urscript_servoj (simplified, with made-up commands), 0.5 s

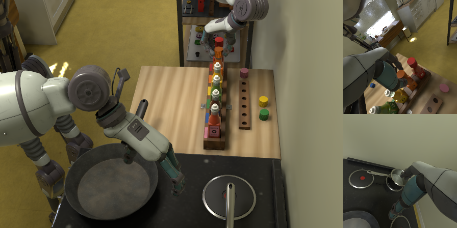R joints 100 49 -84 94 -116 71 -132, 805 -245 325, 0 0 -100, 100 0 0, 119, tips 21 -14 152, 30 130 154, 6 130 155. L joints 103 51 -105 81 113 -110 -147, 622 400 180, -1 0 -100, 100 4 -1, 25, tips 30 -35 153, 34 -85 155, 8 -75 152. Torso joints 555. Base. Camera 1191 -673 1084, -42 56 -71, 83 55 -5
right: servoj([1.7531, 0.8613, -1.4584, 1.6481, -2.0259, 1.2361, -2.3004])
right: rq_move(0)
right: set_thumb([0.021, -0.014, 0.152])
right: set_index([0.030, 0.130, 0.154])
right: set_middle([0.006, 0.130, 0.155])
left: servoj([1.7929, 0.8860, -1.8341, 1.4052, 1.9772, -1.9141, -2.5742])
left: rq_move(202)
left: set_thumb([0.030, -0.035, 0.153])
left: set_index([0.034, -0.085, 0.155])
left: set_middle([0.008, -0.075, 0.152])
set_torso([0.555])
set_base([0.000, 0.000, 0.0000])

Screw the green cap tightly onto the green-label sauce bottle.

right: servoj([1.7502, 0.8590, -1.4598, 1.6434, -2.0256, 1.2339, -2.3020])
left: servoj([1.8042, 0.8790, -1.7764, 1.2814, 2.1959, -1.7961, -2.1731])
left: rq_move(158)
left: set_thumb([0.023, -0.026, 0.153])
left: set_index([0.033, -0.091, 0.155])
left: set_middle([0.009, -0.091, 0.154])
set_base([0.000, 0.000, -0.0002])
